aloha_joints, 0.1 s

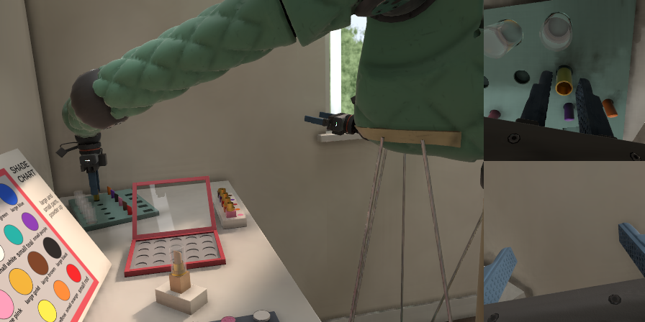R joints -25 88 -31 136 -72 -74 129, 510 -449 1004, 99 -2 17, -2 -100 1, 110. L joints 69 22 -79 55 72 -81 79, 993 169 831, 0 0 -100, 72 -70 -1, 27. Torso joints 766. Base. Camera -110 883 1155, 57 -79 -20, -82 -58 -5
[1.197, 0.378, -1.371, 0.962, 1.252, -1.416, 1.370, 0.24, -0.433, 1.543, -0.542, 2.379, -1.260, -1.289, 2.248, 1.00, 0.766, 0.000, 0.000, 0.000]

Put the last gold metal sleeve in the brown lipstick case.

[1.198, 0.375, -1.371, 0.957, 1.252, -1.418, 1.368, 0.09, -0.433, 1.543, -0.542, 2.379, -1.260, -1.289, 2.248, 1.00, 0.766, 0.000, 0.000, 0.000]
